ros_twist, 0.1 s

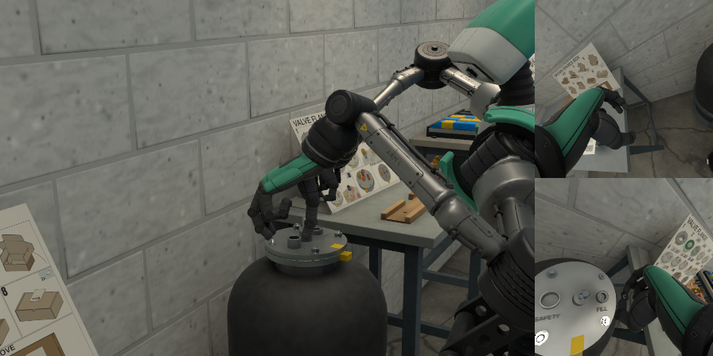R 483 -135 109, -2 0 -100, 76 -65 -1, 5, tips 18 32 106, 18 60 108, 7 45 63, -10 43 56, -22 42 51. L 342 401 230, -1 -1 -100, -99 -17 1, 44, tips 15 -17 125, 24 -76 125, 6 -77 125, -10 -40 66, -22 -39 60. Base. Camera -47 1260 567, 43 -87 -26, -90 -43 -3

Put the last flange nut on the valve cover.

right_twist: {linear: {x: 0.000, y: 0.000, z: 0.000}, angular: {x: 0.00, y: 0.00, z: 0.00}}
right_gripper: {position: 0.000}
right_thumb: {thumb_x: 0.000, thumb_y: 0.000, thumb_z: 0.000}
right_index: {index_x: 0.000, index_y: 0.000, index_z: 0.000}
right_middle: {middle_x: 0.000, middle_y: 0.000, middle_z: 0.000}
right_ring: {ring_x: 0.000, ring_y: 0.000, ring_z: 0.000}
right_little: {little_x: 0.000, little_y: 0.000, little_z: 0.000}
left_twist: {linear: {x: 0.000, y: 0.000, z: 0.000}, angular: {x: 0.00, y: 0.00, z: 0.00}}
left_gripper: {position: 0.044}
left_thumb: {thumb_x: 0.000, thumb_y: 0.000, thumb_z: 0.000}
left_index: {index_x: 0.000, index_y: 0.000, index_z: 0.000}
left_middle: {middle_x: 0.000, middle_y: 0.000, middle_z: 0.000}
left_ring: {ring_x: 0.000, ring_y: 0.000, ring_z: 0.000}
left_little: {little_x: 0.000, little_y: 0.000, little_z: 0.000}
cmd_vel: {linear: {x: 0.087, y: 0.167}, angular: {z: 0.29}}
